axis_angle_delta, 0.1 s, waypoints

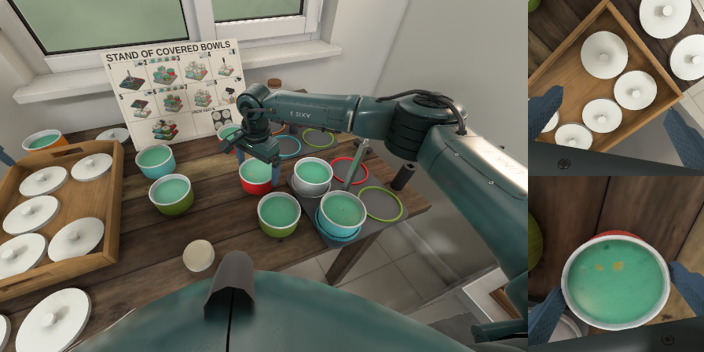R 531 -37 52, 0 -1 -100, 70 71 -1, 110. L 371 429 247, 0 0 -100, -78 63 0, 110. Base. Camera 108 -9 492, 67 -7 -74, -11 -99 0

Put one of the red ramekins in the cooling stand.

right position: 0.0 0.0 -0.8; rotation: 0.56 0.01 -0.83 0.5
left position: 0.0 0.0 0.0; rotation: 0.15 0.99 -0.01 0.5
base: 0.0 0.0 0.0
